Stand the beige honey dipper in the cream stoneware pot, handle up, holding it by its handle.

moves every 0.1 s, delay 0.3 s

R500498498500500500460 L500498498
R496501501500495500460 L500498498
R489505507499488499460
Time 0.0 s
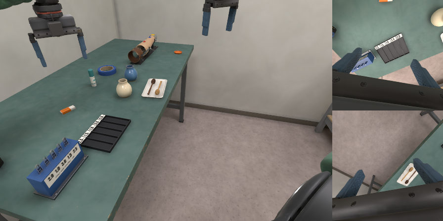C537 R545542425500600500417500445110e640496340 L418557392500600500583500555110e352519285

R482510513499480499460
R476515518499473498460
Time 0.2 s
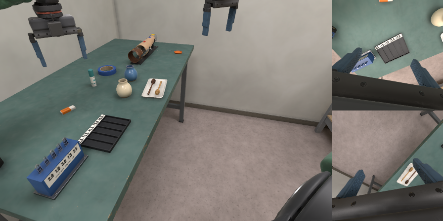C537 R545543425500600500419500442087e640496341 L418557392500600500583500555110e352519285

R473519520499468498479
R472519520499466498500
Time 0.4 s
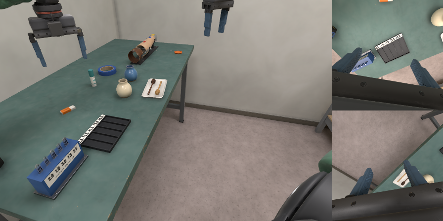C537 R541545428501600499428500431047e635494344 L418557392500600500583500555110e352519285

R474519519499467498500
R473519518499466497500
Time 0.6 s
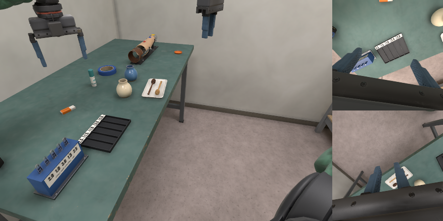C537 R535549433503600498446500416026e629492349 L418557392500600500583500555110e352519285

R473520518500466497500
R474521518501467498500
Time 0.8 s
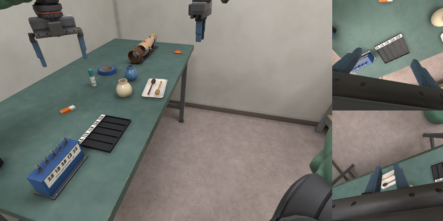C537 R530554437506600498469500405026e622491354 L418557392500600500583500555110e353519285

R475522518501466498500
R475523518501466498500
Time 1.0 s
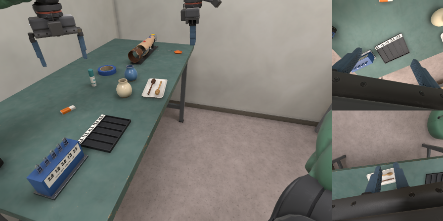C537 R524559442509600499494499400026e615491359 L418557392500600500583500555110e352519285

R476524518502467498500
R476526517502467498500
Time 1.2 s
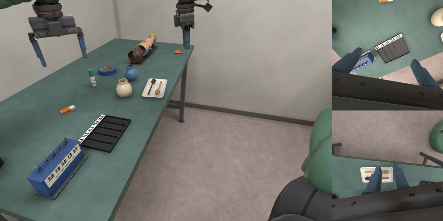C537 R518564446510599501521499402026e610492364 L419557392500600500583500555110e353519285

R476527518503466498500
R476527519503466498500
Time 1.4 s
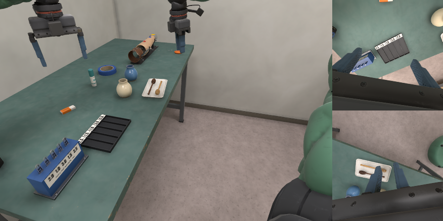C537 R513570450511599505544499410026e604493368 L419557392500600500583500555110e353519285

R477531519503467498500
R476535521503466499500
